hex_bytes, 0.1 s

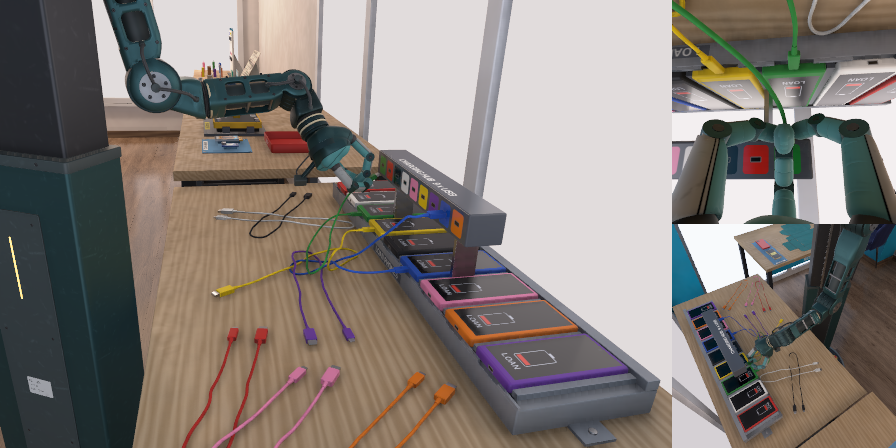R 87 295 1017, 77 62 15, 15 -41 90, 14, tips 0 -11 136, 15 9 137, 15 -8 121. Base. Camera 412, 2 36 93, 100 -4 0

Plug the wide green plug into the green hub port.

7E580A7C58518967F5FF88007EB8198168088257EB80D815800800800
